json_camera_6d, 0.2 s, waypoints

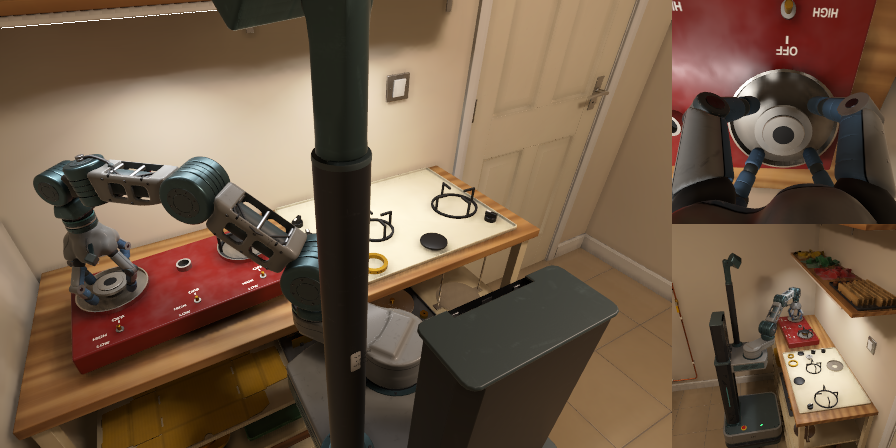R -524 135 921, 3 82 57, -97 -11 21, 89, tips 0 -54 157, 54 0 157, 0 53 157, -54 0 157. Base. Camera 711, -3 -82 -57
{"arm": {"position": [-0.524, 0.135, 0.921], "rotation": [-0.231, 0.559, -0.796, -0.972, -0.109, 0.206], "gripper": 0.089, "thumb": [0.000, -0.054, 0.157], "index": [0.054, 0.000, 0.157], "middle": [0.000, 0.053, 0.157], "ring": [-0.054, 0.000, 0.157]}, "base": [0.000, 0.000, 0.000]}

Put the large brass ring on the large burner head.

{"arm": {"position": [-0.522, 0.124, 0.914], "rotation": [-0.229, 0.561, -0.796, -0.973, -0.113, 0.201], "gripper": 0.090, "thumb": [0.000, -0.054, 0.157], "index": [0.055, 0.000, 0.157], "middle": [0.000, 0.054, 0.158], "ring": [-0.054, 0.000, 0.158]}, "base": [0.000, 0.000, 0.000]}
